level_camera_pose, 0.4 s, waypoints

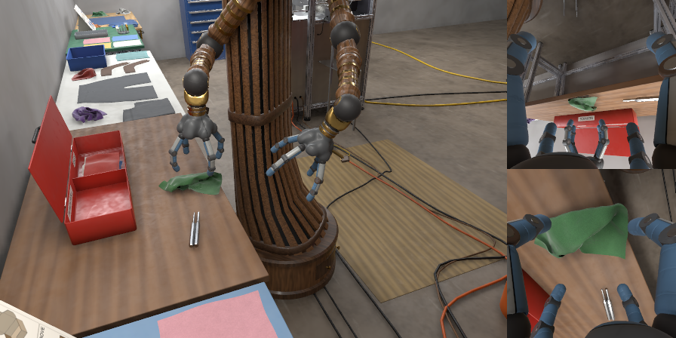R -215 636 1149, -9 100 2, 59 7 -81, 149, tips 0 -88 179, 81 0 179, 0 81 179, -81 0 179. L 108 655 1085, -57 82 7, 48 40 -78, 195, tips 0 109 179, 110 0 179, 0 -110 179, -110 0 179. Base. Camera 1599, -2 51 86, 100 3 0
R446659537491600502559507419149t500500500i500500500m500500500r500500500 L527664521443582507548540422195t500500500i500500500m500500500r500500500 B500500500

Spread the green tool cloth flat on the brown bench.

R446660537492600503560508420117t500514500i481500500m500481500r519500500
